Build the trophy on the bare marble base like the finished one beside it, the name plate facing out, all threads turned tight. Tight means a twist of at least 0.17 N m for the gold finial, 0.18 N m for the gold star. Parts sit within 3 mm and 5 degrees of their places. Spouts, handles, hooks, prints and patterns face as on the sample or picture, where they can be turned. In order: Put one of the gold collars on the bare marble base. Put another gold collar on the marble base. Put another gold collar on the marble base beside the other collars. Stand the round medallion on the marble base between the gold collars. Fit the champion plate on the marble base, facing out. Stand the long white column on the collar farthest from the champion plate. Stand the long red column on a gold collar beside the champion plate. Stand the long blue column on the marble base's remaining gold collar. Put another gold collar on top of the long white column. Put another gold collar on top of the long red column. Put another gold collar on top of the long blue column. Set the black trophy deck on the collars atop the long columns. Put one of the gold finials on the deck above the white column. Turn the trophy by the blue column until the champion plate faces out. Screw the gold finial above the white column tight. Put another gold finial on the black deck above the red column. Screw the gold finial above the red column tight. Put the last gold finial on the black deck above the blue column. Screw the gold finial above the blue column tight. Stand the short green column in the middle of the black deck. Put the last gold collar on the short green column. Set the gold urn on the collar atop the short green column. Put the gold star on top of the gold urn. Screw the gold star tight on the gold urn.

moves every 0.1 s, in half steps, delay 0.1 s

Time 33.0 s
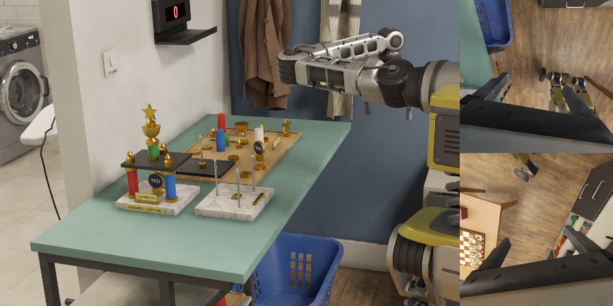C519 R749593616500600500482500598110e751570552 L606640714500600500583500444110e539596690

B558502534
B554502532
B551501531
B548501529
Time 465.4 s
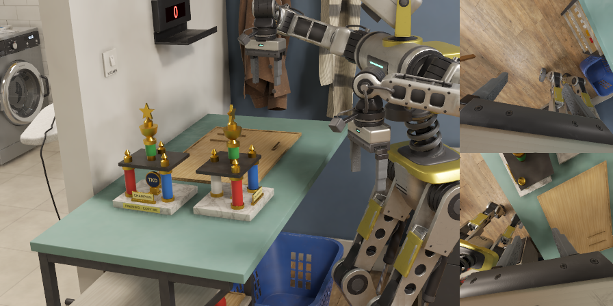C519 R521617732500600500417500556062e538583799 L570641596500600500473500596110e637596571

hold
hold
hold
hold
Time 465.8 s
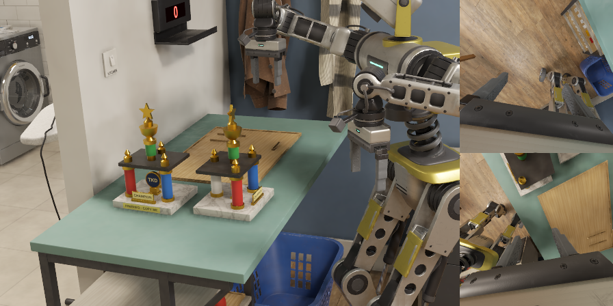C519 R521618732501600500417500555062e538583799 L570641596500600500473500596110e636596571

hold
hold
hold
hold
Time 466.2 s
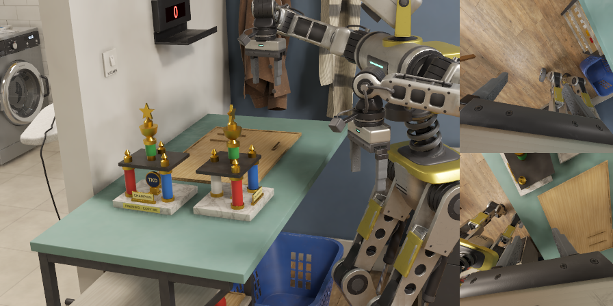C519 R521618732501600500417500555062e538583799 L570641596500600500473500596110e636596571

done
